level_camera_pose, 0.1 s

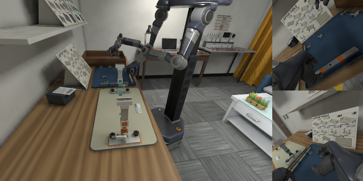R -178 315 1148, 34 58 -73, -90 -1 -43, 24, tips 15 19 124, 15 74 126, 6 43 74, -10 40 66, -21 39 59. L -21 445 1023, 0 100 0, 98 1 21, 16, tips 15 -25 124, 15 -68 126, 6 -43 75, -10 -40 66, -22 -39 59. Base. Camera 1298, 3 51 86, 100 -5 0
R456579537534558427410499457024t500500500i500500500m500500500r500500500l500500500 L495611506500600500598501521016t500500500i500500500m500500500r500500500l500500500 B500500500

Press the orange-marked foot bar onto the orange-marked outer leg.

R456579537534559427410500457024 L495614506499600500598501521016i500500499
